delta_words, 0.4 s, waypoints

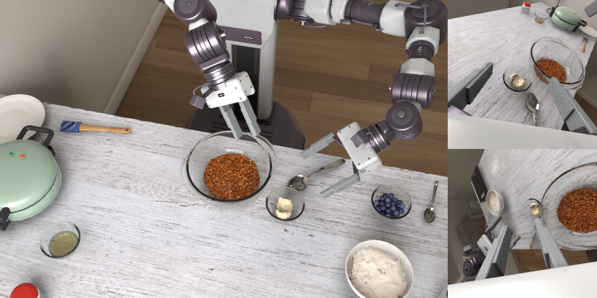R 26 879 672, 39 76 -52, -74 59 32, 42. L 185 968 625, -83 48 -27, -31 0 95, 104. Camera 1923, -3 81 59, 100 3 0

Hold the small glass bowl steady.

R down 70 L down 71 away 1
